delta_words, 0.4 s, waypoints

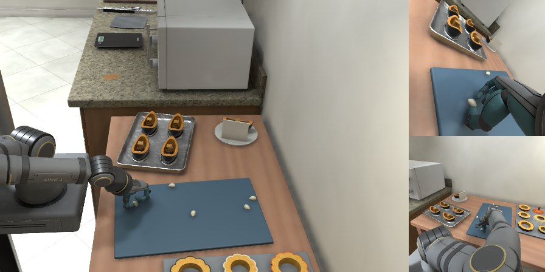R -150 873 884, 0 100 0, 75 0 66, 10, tips 14 23 90, 15 55 92, 6 37 62. Base. Camera 1746, 3 58 82, 100 -5 0

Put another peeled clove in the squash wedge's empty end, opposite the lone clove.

R right 1 down 6 close 7t500503500i501492500m500500499 B500500500
